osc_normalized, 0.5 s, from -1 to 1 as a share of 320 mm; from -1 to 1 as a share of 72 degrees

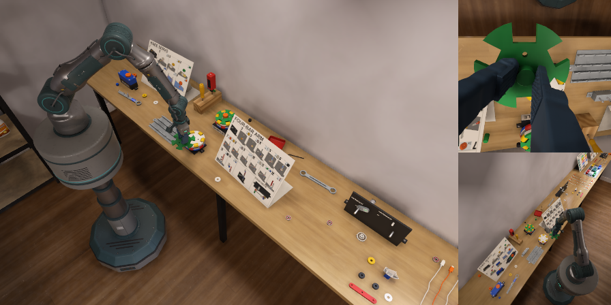R 13 -498 1023, 14 5 -99, 92 36 15, 23. Base. Camera -1137 -590 2235, 64 -9 -77, -15 -99 -1

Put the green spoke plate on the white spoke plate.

[0.001, -0.001, 0.000, 0.000, 0.000, 0.000, 1.00, 0.136, 0.126, -0.001]
